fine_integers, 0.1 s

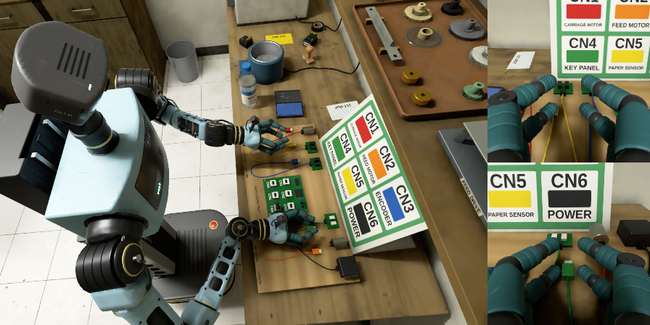R 516 -121 46, 97 1 -24, 2 -100 0, 18, tips 19 -17 131, 19 18 131, -19 18 131, -19 -17 131. L 474 164 119, 96 0 -28, 0 -100 0, 26, tips 19 21 131, 19 -21 131, -19 -21 131, -19 21 131. Base. Camera 349 -366 879, -1 51 -86, 99 -9 -7
51568,-12132,4643,-24698,-212,-19295,1804,1858,-1670,13106,1857,1755,13128,-1857,1769,13092,-1857,-1742,13119,47414,16406,11856,-25108,15,-18849,2600,1856,2122,13120,1857,-2098,13094,-1857,-2096,13094,-1857,2087,13114,0,0,0

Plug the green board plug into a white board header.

51688,-12144,4244,-24686,-256,-19283,1108,1858,-1425,13107,1857,1315,13078,-1857,1383,13042,-1857,-1432,13120,47408,16394,11879,-25101,17,-18856,2604,1856,2065,13132,1857,-2111,13160,-1857,-2110,13160,-1857,2115,13159,11,-6,0
